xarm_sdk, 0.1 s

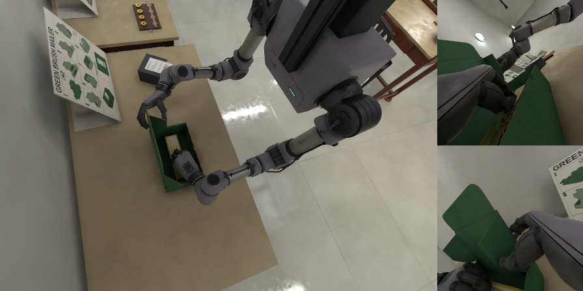R 499 -118 935, 16 93 -34, 98 -11 18, 48, tips 14 18 124, 24 80 125, 5 81 125, -14 80 121, -35 80 109. L 447 2 837, 15 -65 -75, -15 73 -67, 0, tips 15 -49 122, 21 -55 127, 5 -51 126, -11 -47 122, -28 -48 109. Base. Camera 571 309 1718, -31 -29 -91, -89 43 17
right.set_servo_cartesian([499.2, -117.9, 934.9, 152.0, -67.4, 110.0])
right.set_gripper_position(427)
right.move_thumb(14.0, 17.7, 124.1)
right.move_index(23.5, 80.5, 125.0)
right.move_middle(5.0, 81.3, 125.0)
right.move_ring(-13.7, 79.5, 121.3)
right.move_little(-35.0, 80.1, 109.1)
left.set_servo_cartesian([447.4, 1.6, 836.7, -138.3, 0.6, -167.7])
left.set_gripper_position(0)
left.move_thumb(15.5, -48.7, 121.6)
left.move_index(21.1, -55.4, 127.0)
left.move_middle(5.0, -51.0, 125.7)
left.move_ring(-10.7, -46.9, 122.0)
left.move_little(-28.3, -48.3, 109.1)
base.move(0.0, 0.0, 0.0)

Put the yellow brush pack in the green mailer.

right.set_servo_cartesian([503.6, -102.2, 939.9, 155.8, -68.1, 106.5])
right.set_gripper_position(45)
right.move_thumb(18.0, 52.7, 113.1)
right.move_index(22.5, 62.5, 122.0)
right.move_middle(5.0, 72.3, 123.0)
right.move_ring(-13.0, 77.0, 121.3)
right.move_little(-34.6, 77.9, 109.1)
left.set_servo_cartesian([444.3, 0.6, 825.8, -139.1, 0.0, -167.7])
left.set_gripper_position(1)
left.move_thumb(16.1, -47.5, 122.3)
left.move_index(19.9, -43.4, 123.5)
left.move_middle(5.0, -46.1, 124.1)
left.move_ring(-11.1, -46.8, 122.1)
left.move_little(-28.2, -48.3, 109.1)
base.move(0.0, -0.1, 0.0)
